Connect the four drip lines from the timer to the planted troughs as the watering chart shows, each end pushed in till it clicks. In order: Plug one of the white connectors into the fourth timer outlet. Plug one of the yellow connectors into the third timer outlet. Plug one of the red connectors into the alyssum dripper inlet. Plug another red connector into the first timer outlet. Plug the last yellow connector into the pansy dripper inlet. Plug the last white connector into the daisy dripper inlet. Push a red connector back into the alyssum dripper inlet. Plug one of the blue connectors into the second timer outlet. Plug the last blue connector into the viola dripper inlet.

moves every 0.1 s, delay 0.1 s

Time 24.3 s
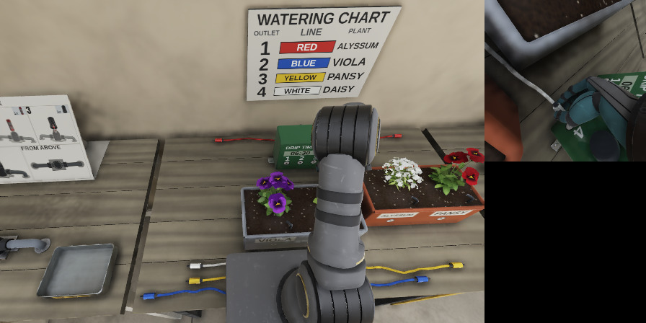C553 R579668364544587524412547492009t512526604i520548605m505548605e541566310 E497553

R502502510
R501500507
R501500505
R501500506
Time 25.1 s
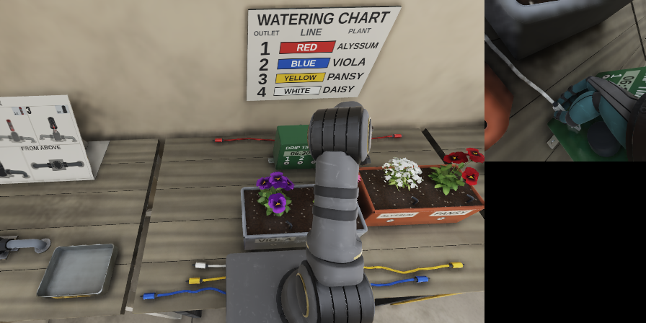C553 R579669367543587524412547489009t512526604i520548605m505548605e541570313 E497553

hold
R500499503t502520492i498489495m500491495
R500499505t502522492i498488495m500490495
Rt502522491m499490495
hold
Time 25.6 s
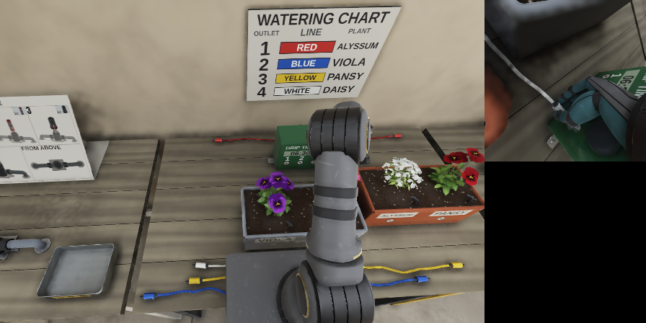C553 R579669368543587524412547489009t513526604i520548605m506548605e540570314 E497553

hold
R500500503
Rt502524490i497487494m499489494
R499499505t502525490i497486494m499488494
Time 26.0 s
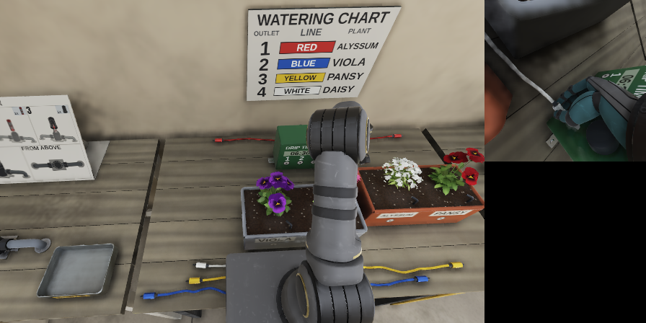C553 R579669368543587524412547489009t513526604i520548605m505548605e541570314 E497553

R499498507t502525489
R499498510
R499498511
R499499510
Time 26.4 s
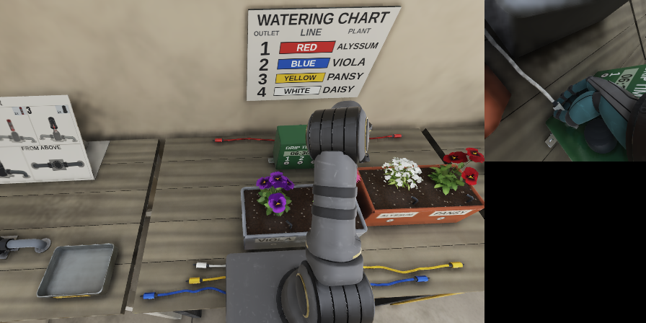C553 R579668370543587524412547489009t514527604i521548605m504548605e540571315 E497553

R500499509
hold
hold
Rt500524489i496484493m500487493
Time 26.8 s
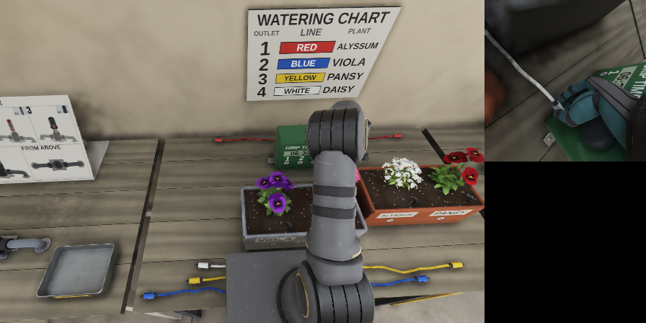C553 R579668370543587523412547489009t514527604i521549605m504548605e541571315 E497553

hold
Rt499519493i498488495m500490495
R500500501t499506498i501495498m499496498
R500500498t500499500i501500500m498500500
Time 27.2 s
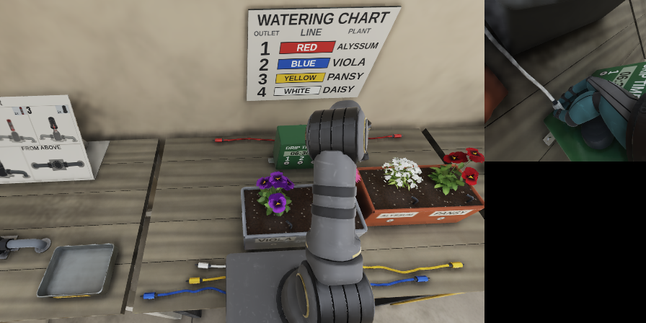C553 R579668370543587524412547489010t515527604i520549605m507548605e541571315 E497553

Rt499499500i501501500m498501500
Rt499499500i500502500m499502500
Rt499498500i500502500m499502500
R500497499t500495500i500507500m499507500
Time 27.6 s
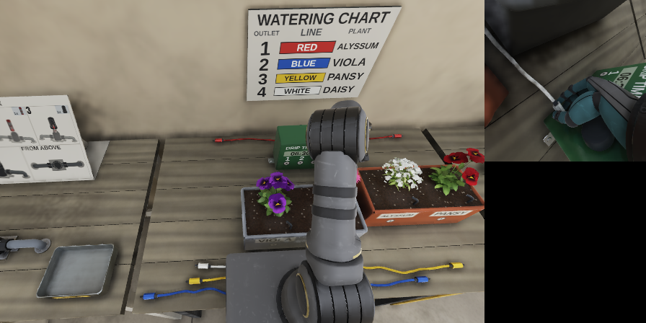C553 R579668369543587524412547489014t514524604i520551606m505551605e540570314 E497553

R498486497500501501500t499494500i500507500m500507500
R496473494500504501500t499497500
R498464486500510503500t499500500
R503461478499516505500
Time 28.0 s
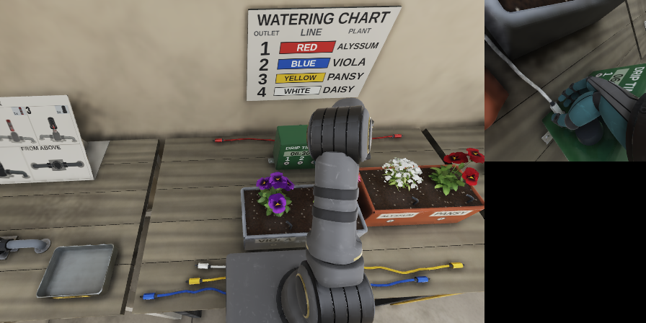C553 R578662368543587523412546493025t513520604i520558606m505557605e540566310 E497553

R508461469499521507500
R513462462499523508500e502474468
R517463456500524509500e504474464
R520465451500524509500
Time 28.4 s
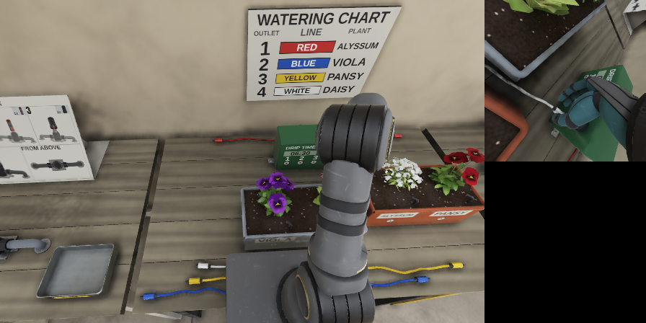C553 R581650357541590513409539514025t513520604i520558606m505557605e540558300 E497553

R524468446501525508500
R526473443501525508500
R530480441502525508500
R534487440502524508500
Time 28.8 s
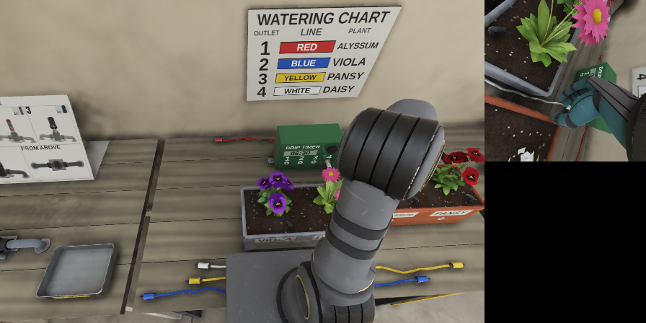C553 R588641339535594504413530539025t513520604i520558606m505557605e543550287 E497553

R539493441503524508500
R544498443503524507500
R548502447504524507500
R552506451504524506500e522510519
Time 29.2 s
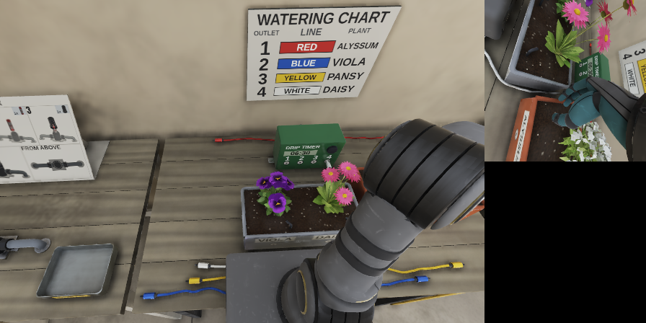C553 R601639321527596500424522561025t513520604i520558606m505557605e548549281 E497553

R556509455505524506500e530516528
R559513459505524505500
R561517463506525504500
R562520467506525504500
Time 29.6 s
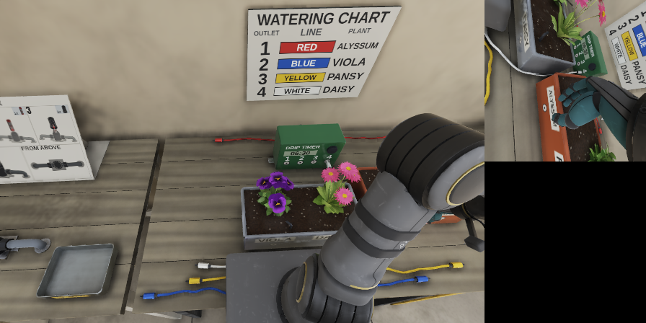C553 R619643307520598499442513580025t513520604i520558606m505557605e559555290 E497553

R563523469507525504500
R564524471507524503500
R564526473507524503500e554540497
R563526474507524502500e551541491
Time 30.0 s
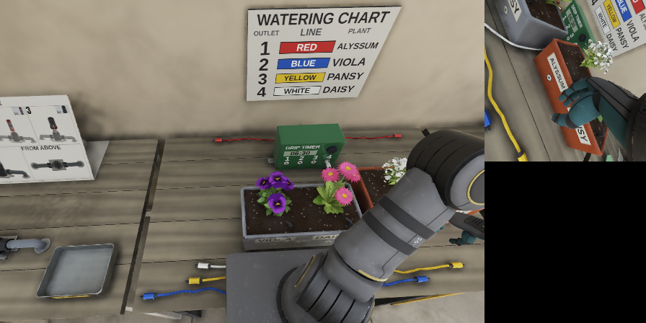C553 R639650297516599501465505593025t513520604i520558606m505557605e576566292 E497553

R559525477507523501500e545539487
R553523479507521500500
R544519483506517500500
R534515487505513500500
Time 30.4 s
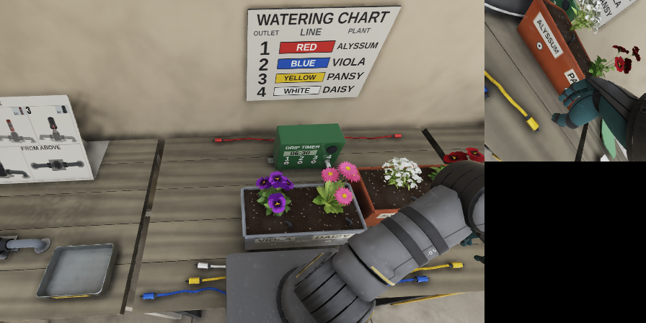C553 R657658290514599505489496599025t513520604i520558606m505557605e590578288 E497553

R522509493503509500500
hold
hold
hold
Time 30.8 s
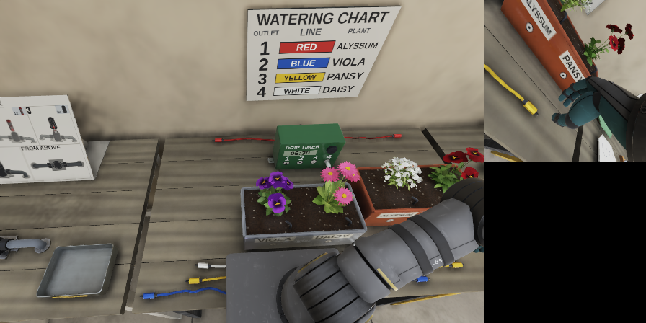C553 R662660288515599506495494600025t513520604i520558606m505557605e593582285 E497553

R500499501500500499500
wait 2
R492511500500499500500
R485523499499497500500
R480535498499496500500
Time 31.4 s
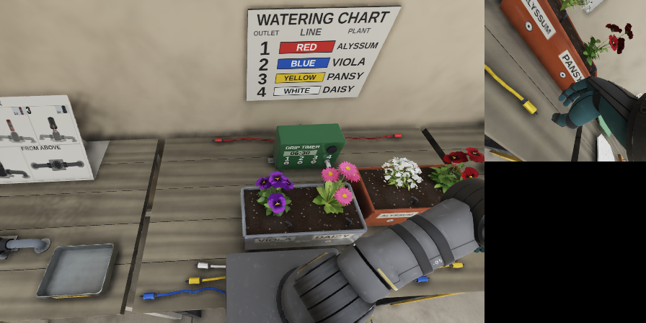C553 R660663288515599507494494600025t513520604i520558606m505557605e593582285 E497553

R480539498
R485538499
R491533499500499500500e506516503
R496522500
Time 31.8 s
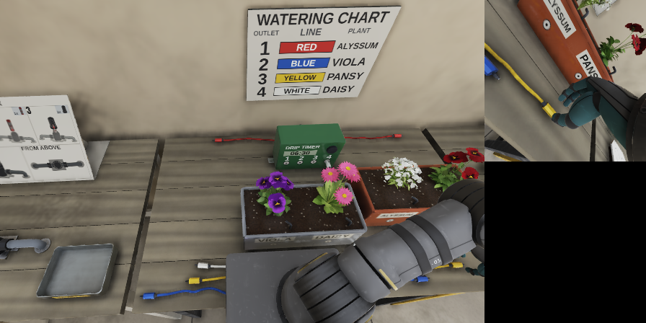C553 R655673287515599506491495599025t513520604i520558606m505557605e595585286 E497553

hold
R499504501
hold
Rt500500501
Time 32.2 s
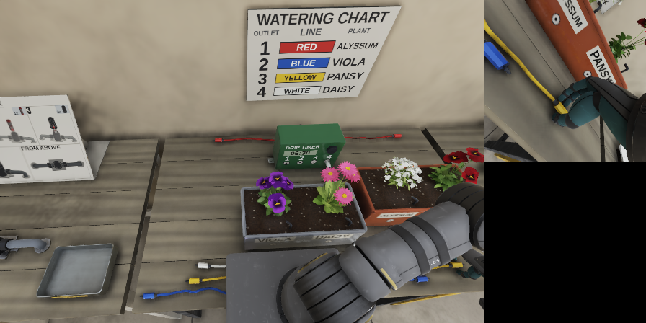C553 R655677287515599506491495599024t512521604i520558606m505557605e595587287 E497553

hold
Rt501502501i500496500m501497500
R500501501t501505500i500494500m501495500
Rt501506500i500494500m500495500
Ri500494500m500495500
Rt500507500i500494500m500495500
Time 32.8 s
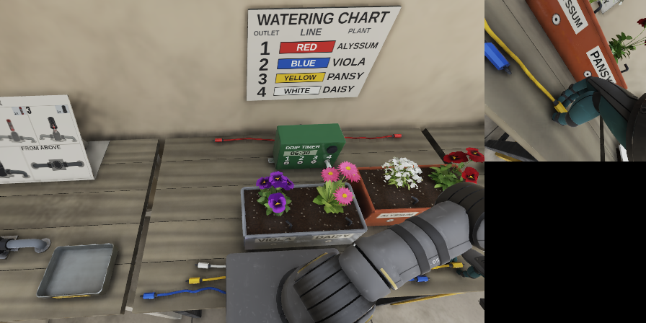C553 R655677287515599506491495599016t512523605i520552606m505552605e595587287 E497553

Rt500507500i500494500m500495500
Rt500504499i500498499m500494499
Rt501506499i499497499m500499500
Rt501513496i499494498m500497498
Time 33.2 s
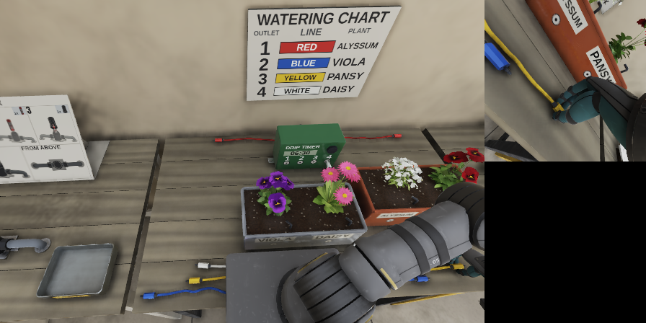C553 R655677287515599506491495599012t512524606i521549606m506548606e595587287 E497553

Rt502521493i498491497m499494497
Rt503526490i498488495m499491495
Rt503524491m499490495
Ri497489496
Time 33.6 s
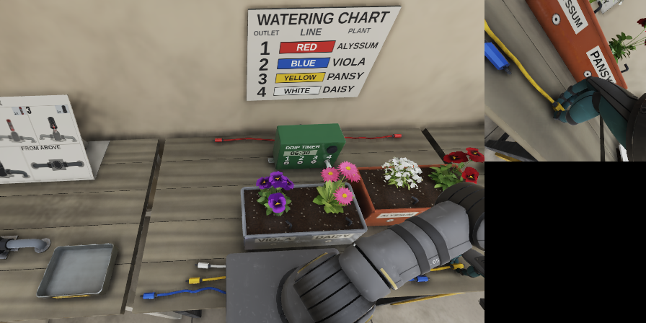C553 R655677287515599506491495599009t512526605i521547605m506548605e595587287 E497553

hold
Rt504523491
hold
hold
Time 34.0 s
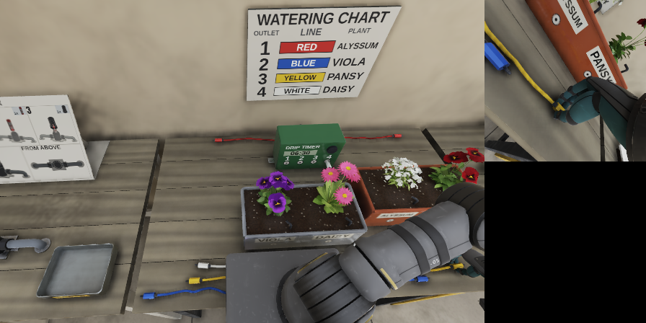C553 R655677287515599507491495599009t511526605i520548606m506548605e595587287 E497553

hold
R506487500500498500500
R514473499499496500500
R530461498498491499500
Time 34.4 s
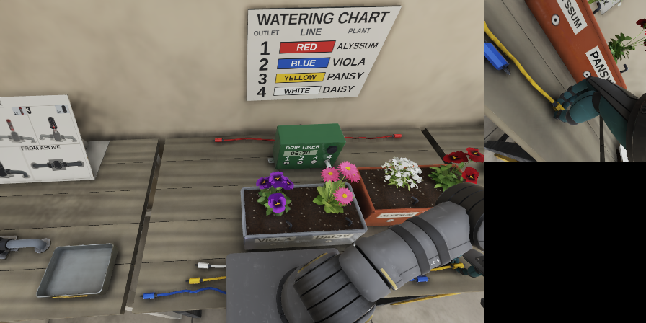C553 R656674287515599507489495599009t512527605i520548606m506548605e595587286 E497553

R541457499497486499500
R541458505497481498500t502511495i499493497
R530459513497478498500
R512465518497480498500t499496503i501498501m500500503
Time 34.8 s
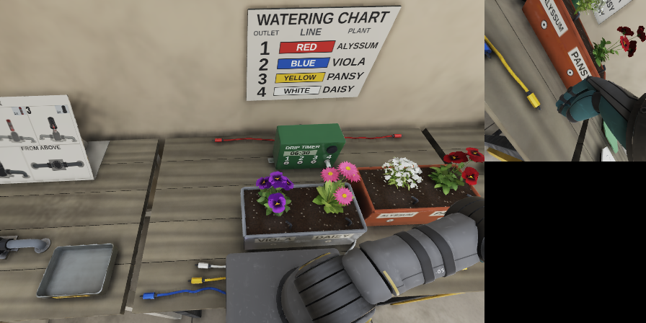C553 R668661288515599506471498596000t513538601i520543604m505542602e599591280 E497553

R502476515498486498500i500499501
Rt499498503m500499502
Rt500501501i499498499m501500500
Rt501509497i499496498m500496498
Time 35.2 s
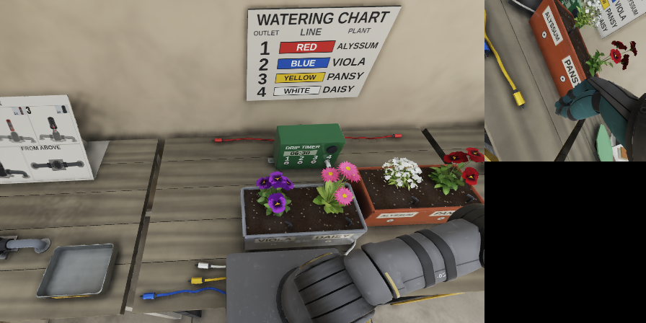C553 R669655292516599507460500592000t512534605i520540605m506542605e599592279 E497553

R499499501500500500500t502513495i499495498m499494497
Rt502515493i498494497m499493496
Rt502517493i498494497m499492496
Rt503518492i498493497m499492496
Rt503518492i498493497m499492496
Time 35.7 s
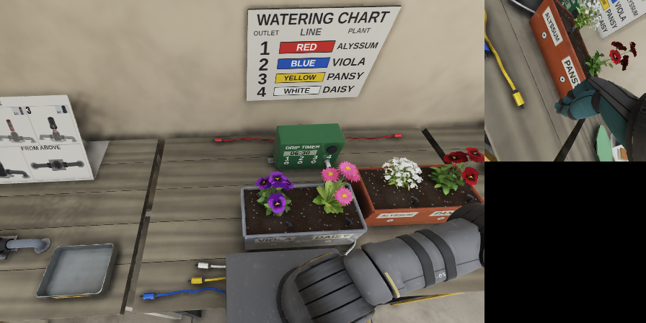C553 R669655292516599507460500592000t512537604i520538604m504540604e599592279 E497553

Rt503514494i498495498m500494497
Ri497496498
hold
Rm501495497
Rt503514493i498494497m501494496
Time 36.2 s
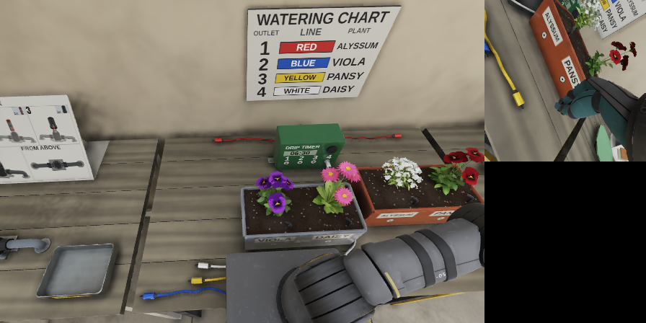C553 R669655292516599507460500592000t512540603i519539604m503539604e599592279 E497553

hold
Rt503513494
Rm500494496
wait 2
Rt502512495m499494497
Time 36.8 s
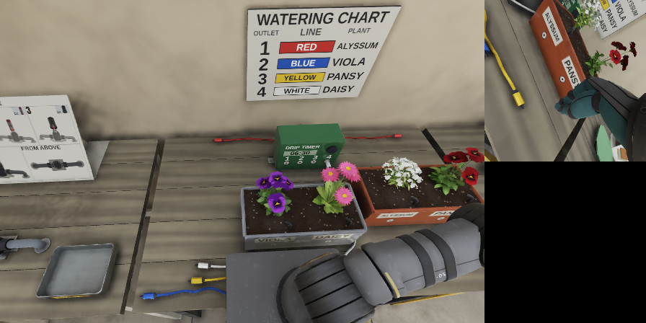C553 R669655292516599507460500592000t512540603i519539604m505539604e599592279 E497553

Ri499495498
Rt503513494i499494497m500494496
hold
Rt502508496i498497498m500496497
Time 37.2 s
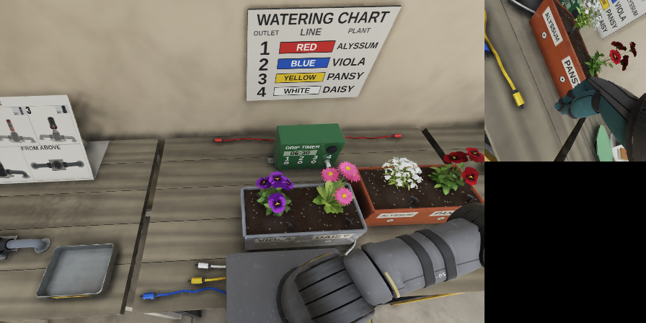C553 R669655292516599507460500592000t514541603i521539604m507540605e599592279 E497553

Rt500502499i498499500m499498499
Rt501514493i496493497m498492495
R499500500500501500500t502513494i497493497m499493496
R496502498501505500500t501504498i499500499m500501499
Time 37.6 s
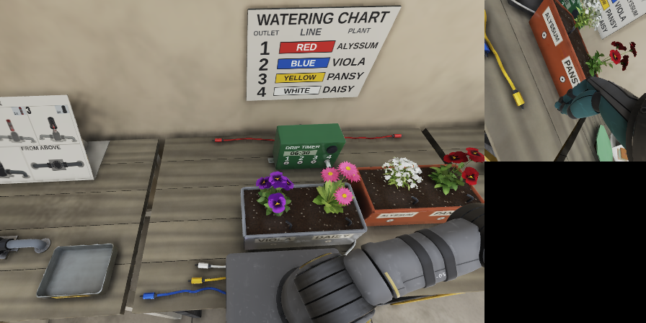C553 R669655291516599507461500592000t512541602i519540605m504540604e599592279 E497553

R494504495501511501500t501488502i502513502m501512501
R491507492502516501500t501480502i501514500m501515501
R488508490503519502500t500479503i501514501m501515502
R487509490503520502500i500509500m501509501
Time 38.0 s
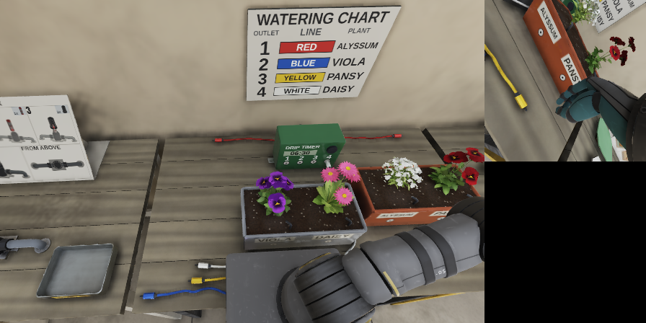C553 R666657289516599506474498596014t513526604i520553605m505553605e597587281 E497553

R488508491502519501500
R490507492502515501500t500498500m500502500
R492505494501512501500
hold
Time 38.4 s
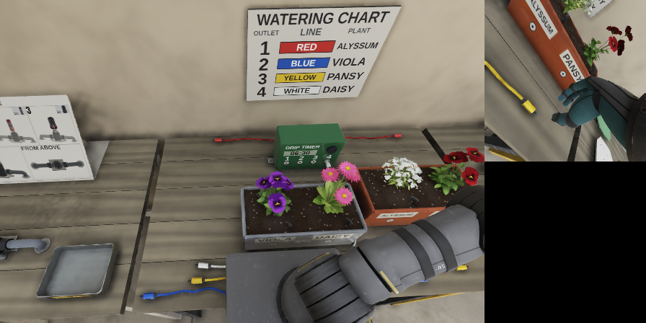C553 R663660286516599506492495600025t513521605i521558606m505558605e594582283 E497553

hold
hold
hold
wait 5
R493511501500499500500
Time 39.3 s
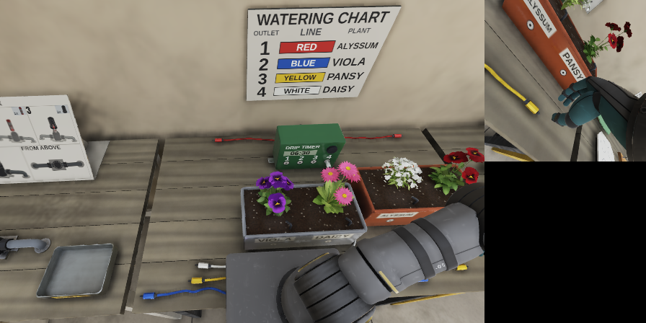C553 R663660286515599506495495600025t513521604i521558606m505558605e594581283 E497553

R487523501500498500500
R482535501500497500500
R482539501500496500500e505513505
R486538501e506516504
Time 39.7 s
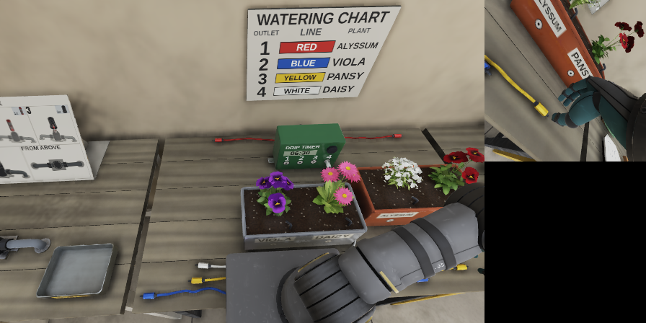C553 R658671286515599507492495600025t513521604i521558606m505558605e595583284 E497553

R492533500e507517502
R496522500e505512501
hold
hold
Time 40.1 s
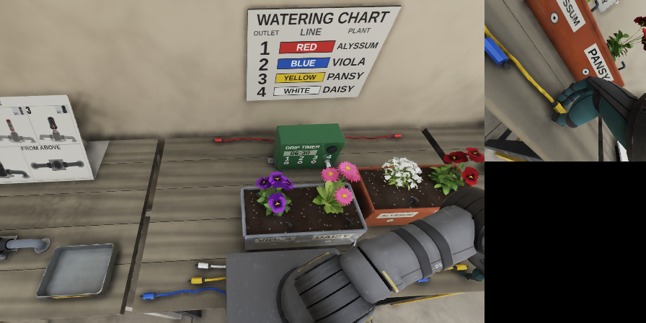C553 R656677286515599507491495599025t513521604i521558606m505558605e596588284 E497553

hold
hold
Rt500503500i499496500m500497500
R500500501t500505500i499493500m500495500
Rm500495500
